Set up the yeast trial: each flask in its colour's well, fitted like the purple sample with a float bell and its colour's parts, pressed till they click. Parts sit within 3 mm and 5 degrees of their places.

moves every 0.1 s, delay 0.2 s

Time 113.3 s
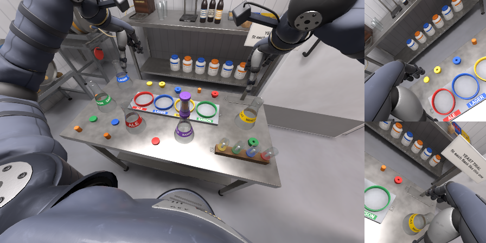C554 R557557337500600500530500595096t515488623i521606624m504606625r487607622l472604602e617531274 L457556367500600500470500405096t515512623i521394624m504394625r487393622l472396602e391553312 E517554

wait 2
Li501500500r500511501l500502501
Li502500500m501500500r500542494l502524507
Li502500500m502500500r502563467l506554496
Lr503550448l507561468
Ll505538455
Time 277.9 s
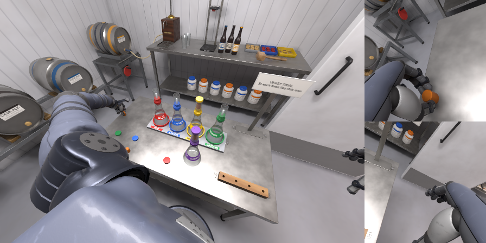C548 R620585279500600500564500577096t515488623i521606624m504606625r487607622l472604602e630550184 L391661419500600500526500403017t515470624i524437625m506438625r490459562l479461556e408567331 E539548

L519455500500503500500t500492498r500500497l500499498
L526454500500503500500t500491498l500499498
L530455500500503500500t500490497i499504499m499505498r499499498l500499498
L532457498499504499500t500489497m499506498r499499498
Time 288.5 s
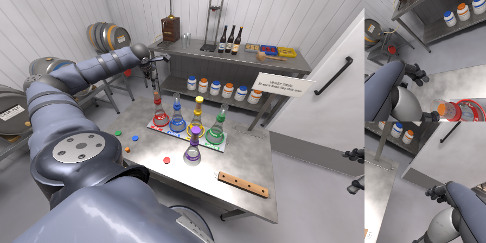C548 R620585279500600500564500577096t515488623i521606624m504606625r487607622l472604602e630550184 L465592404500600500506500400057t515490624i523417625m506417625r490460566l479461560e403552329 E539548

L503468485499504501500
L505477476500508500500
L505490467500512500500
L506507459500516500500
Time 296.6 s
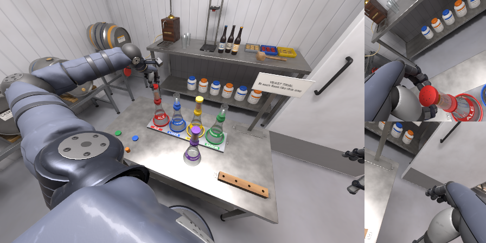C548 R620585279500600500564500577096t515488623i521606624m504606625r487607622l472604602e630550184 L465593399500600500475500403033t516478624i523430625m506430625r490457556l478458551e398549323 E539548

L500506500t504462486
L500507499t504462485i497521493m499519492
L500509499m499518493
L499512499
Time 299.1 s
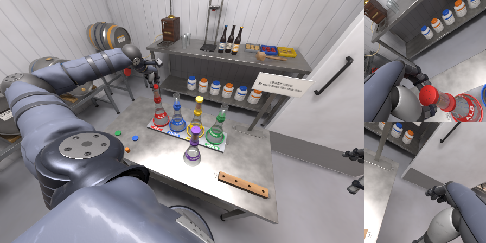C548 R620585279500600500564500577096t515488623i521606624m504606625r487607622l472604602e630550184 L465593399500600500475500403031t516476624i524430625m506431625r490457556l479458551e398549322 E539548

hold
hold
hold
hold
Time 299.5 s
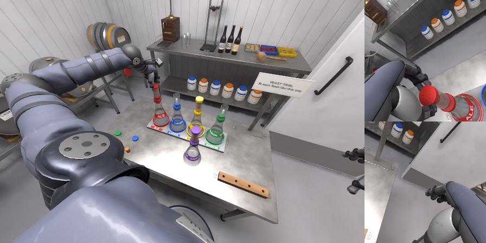C548 R620585279500600500564500577096t515488623i521606624m504606625r487607622l472604602e630550184 L465593399500600500475500403031t516476624i524430625m506431625r490457556l479458551e398549323 E539548

L500501499
L500503499
L500504500
L500503500
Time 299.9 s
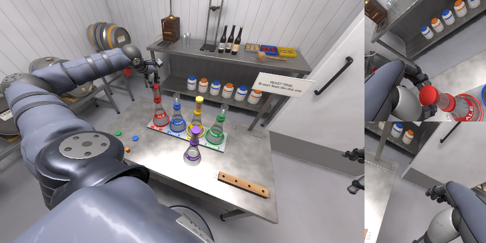C548 R620585279500600500564500577096t515488623i521606624m504606625r487607622l472604602e630550184 L465593399500600500475500403031t516476624i524430625m506431625r490457556l479458551e398549323 E539548

L500503500
L500503500
L500502499
L500501499t502471490i498515496m500514495l500500499
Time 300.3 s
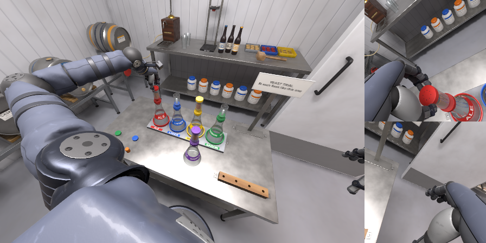C548 R620585279500600500564500577096t515488623i521606624m504606625r487607622l472604602e630550184 L465595399500600500475500403031t516476624i524430625m506431625r490457556l479458551e398549322 E539548

L500501499t500490498i499505499m500505499l500500499
Lt500501500i500499500m500499500l500500501
Lt500502500i500498500m500498500l500500501
Lt500502500i500497500m500497500
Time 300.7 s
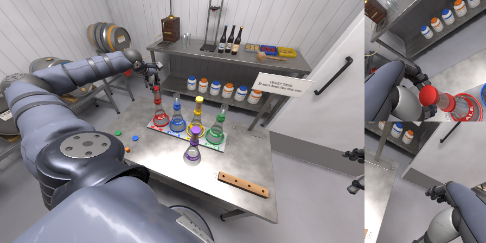C548 R620585279500600500564500577096t515488623i521606624m504606625r487607622l472604602e630550184 L465596399500600500475500403033t516477624i524429625m505430625r490457556l478458551e398549323 E539548

Lt500503500i500496500m500496500
L500500499t500507500i500493500m500493500r500502503l501502502
Lt499505500i500496500m501495500r500503504l500501503
Lr500502506l501502505
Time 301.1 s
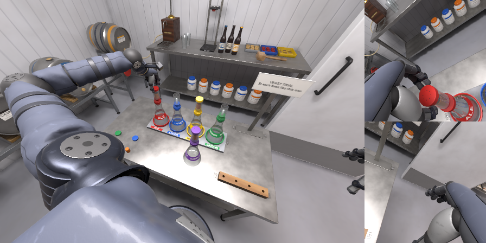C548 R620585279500600500564500577096t515488623i521606624m504606625r487607622l472604602e630550184 L465596399500600500475500403039t516480624i524426625m505427625r490457556l478458552e398549323 E539548

Ll500500504
Lt500499500
Lr500500502l500500502
Lr500500502
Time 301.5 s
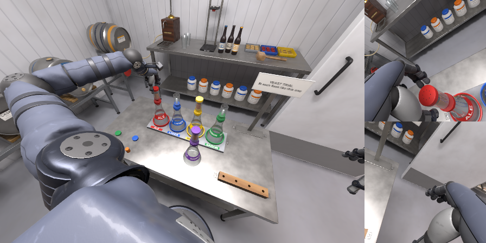C548 R620585279500600500564500577096t515488623i521606624m504606625r487607622l472604602e630550184 L465596399500600500475500403048t515485624i524422625m506422625r490460563l478460557e398548322 E539548

Lr500500502
Lr500500502l501500501
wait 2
L500491500501500500500l500501501
L499482500
L494479501
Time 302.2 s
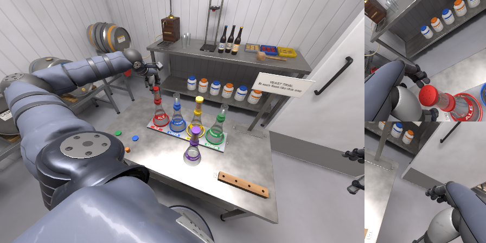C548 R620585279500600500564500577096t515488623i521606624m504606625r487607622l472604602e630550184 L465596399500600500475500403047t515484624i524422625m506422625r490460566l479460559e398548322 E539548

L487483503500499500500t500498500i500503500m500503500
L473492506500495500500t500491499i499504500m500504499r500500499l500500499
L460503506500491500500t500498500i500502500m500502500r500500501l501500500e489494485
L453513502500486500500r500500501
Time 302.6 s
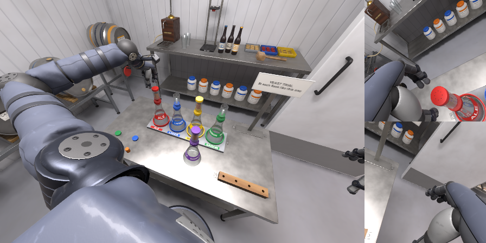C548 R620585279500600500564500577096t515488623i521606624m504606625r487607622l472604602e630550184 L461588400500600501476501403045t515483624i524423625m506423625r490460566l478461560e397548321 E539548

L451518497500483500500
L452523492500481500500
L454525488500481500500
L455528485500482500500
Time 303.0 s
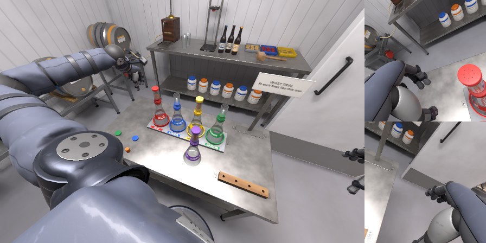C548 R620585279500600500564500577096t515488623i521606624m504606625r487607622l472604602e630550184 L441594401500600500498500400042t515481624i524425625m506424625r490460567l479461560e392544313 E539548

L456529483500482500500r500500499
L457530480500482500500e493493481
L459529478500482501500e494494483
L460530476500483501500e495496485
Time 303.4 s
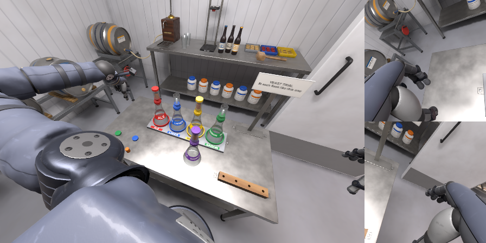C548 R620585279500600500564500577096t515488623i521606624m504606625r487607622l472604602e630550184 L422606394500600500525500403042t515481624i524424625m506424625r490460566l479461560e387538304 E539548

L461531475500484500500
L462530473500484500500
L464530471500484500500
L466531470500484500500
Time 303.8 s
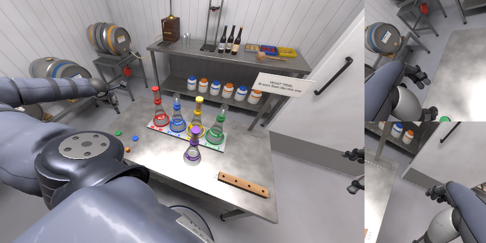C548 R620585279500600500564500577096t515488623i521606624m504606625r487607622l472604602e630550184 L405619384500600501548500412042t515481624i524424625m506424625r490460566l479461560e385536297 E539548

L467531469500484500500
L469532468500485500500
L471533468500487500500e497509494
L476535471500492501500
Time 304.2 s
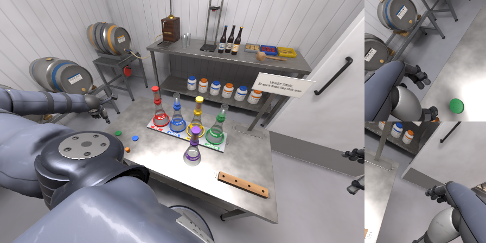C548 R620585279500600500564500577096t515488623i521606624m504606625r487607622l472604602e630550184 L390633371500600501567500426042t515481624i524424625m506424625r490460566l479461560e384535293 E539548

L481535475499496501500
L489530484499498500500
L495522493
L499512498500500500500
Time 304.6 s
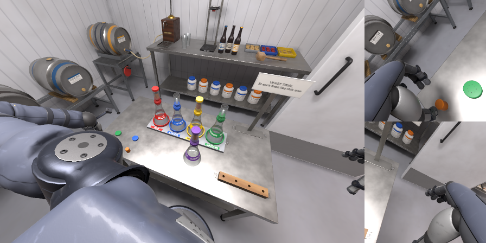C548 R620585279500600500564500577096t515488623i521606624m504606625r487607622l472604602e630550184 L380648359500600500575500434042t515481624i524424625m506424625r490460566l479461560e383539291 E539548

hold
hold
hold
L500500500
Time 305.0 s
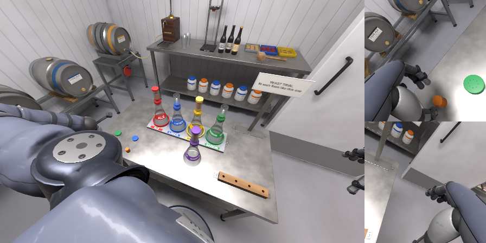C548 R620585279500600500564500577096t515488623i521606624m504606625r487607622l472604602e630550184 L380652358500600500575500434042t515481624i524424625m506424625r490460566l479461560e383542293 E539548

hold
L500501500
L500501499
hold
hold
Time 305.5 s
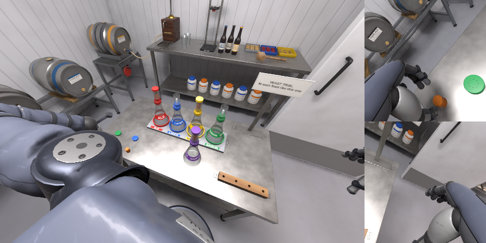C548 R620585279500600500564500577096t515488623i521606624m504606625r487607622l472604602e630550184 L380652358500600500575500434042t515481624i524424625m506424625r490460566l479461560e383542293 E539548

hold
L500507500
L501515500
L501519500t500495499i500503499m500503499l500500499
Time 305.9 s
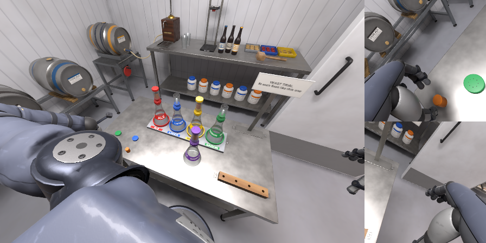C548 R620585279500600500564500577096t515488623i521606624m504606625r487607622l472604602e630550184 L380653358500600500575500434042t515481624i524424625m506424625r490460566l479461560e383542293 E539548

L500519500t500497500i500504500m500504500l499500500
L500515500t500489500i500511500m500511500
L500510500t500490500i500511500m500511500
L500505500t500490500i500511500m500511500l501500500
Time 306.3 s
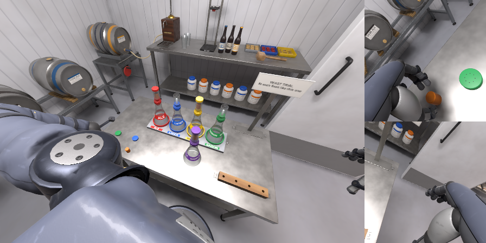C548 R620585279500600500564500577096t515488623i521606624m504606625r487607622l472604602e630550184 L380660358500600500575500434037t515479624i524427625m506427625r490460566l479461559e384546298 E539548

Lt500498499i500502499m500502499
Lt501494498i499502499m500502498r500499498l501499498
Lt501490497i499503499m500503498r500500497l501500497
Lr500500497l501500497
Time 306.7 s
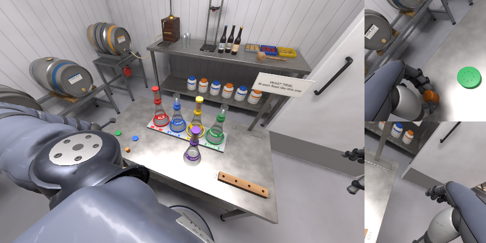C548 R620585279500600500564500577096t515488623i521606624m504606625r487607622l472604602e630550184 L380662358500600500575500434019t515471624i524437625m507437625r490460566l479461560e385547300 E539548

Li499505499m499504499r500500497l500500497
L500498499t500491498m499505499r500500497
L501491500i499506499r500500497l500500498
L503481501i499506498r500500497l501499498
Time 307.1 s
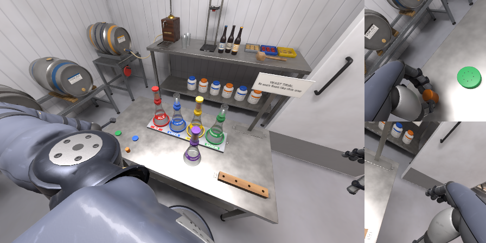C548 R620585279500600500564500577096t515488623i521606624m504606625r487607622l472604602e630550184 L380662358500600500575500434017t515469624i524437625m506437625r490460562l479461556e385547300 E539548

L513471503
L525464505t501490497m500505498r500499498l500499498
L535463507
L540465509e499494494
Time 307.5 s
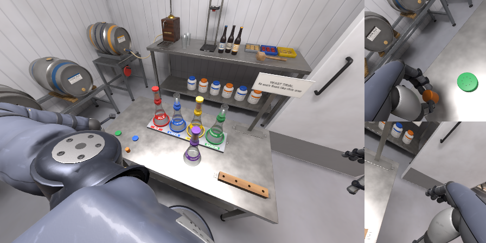C548 R620585279500600500564500577096t515488623i521606624m504606625r487607622l472604602e630550184 L384653359500600500575500434017t515469624i523438625m506438625r490460559l479460553e384544296 E539548

L542466510499501500500i500505499r499499498l500499499e499499497
L543467511499502500500e500500502
L543468511500505500500
L544468510500507500500r500498499
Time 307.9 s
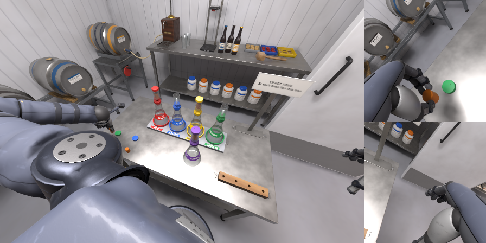C548 R620585279500600500564500577096t515488623i521606624m504606625r487607622l472604602e630550184 L401638363500600500575500433016t515469624i524437625m506438625r490459557l478459552e383541293 E539548

L544467510500509499500
L544467510500511499500
L543468510500512500500
L544468510500512500500
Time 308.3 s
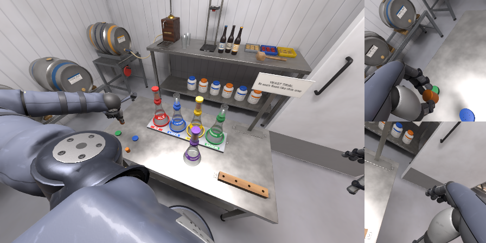C548 R620585279500600500564500577096t515488623i521606624m504606625r487607622l472604602e630550184 L419624367500600500567500426016t515469624i524438625m506438625r490457556l478458551e384541296 E539548

L544468511500513499500
L544469511500513499500
L545470510500514500500
L546470511500514500500
